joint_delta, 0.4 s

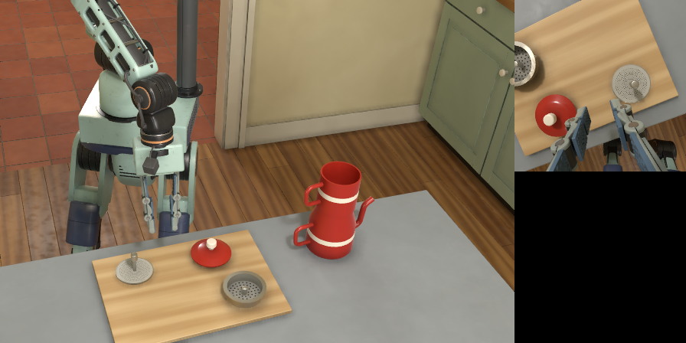R joints 34 29 68 121 -41 43 -139, 437 170 126, 16 8 -98, 30 -95 -3, 32. Torso joints 368. Camera 1542 387 1094, -80 -2 -59, -8 99 7

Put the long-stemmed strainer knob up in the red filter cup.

R506513435486492508543500
